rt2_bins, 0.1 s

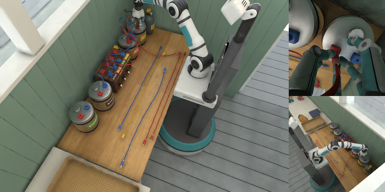R 659 -323 237, 9 -4 -100, -50 -87 0, 9, tips 0 -18 145, 47 -15 151, 6 8 146, -6 8 146, -43 -14 150. Base. Camera 66 958 1395, 20 -47 -86, -92 -38 0

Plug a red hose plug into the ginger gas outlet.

0 129 128 146 128 128 128 217 128 128 128 128 128 128 128 128 128 128 128 128 128 128 128 128 128 128
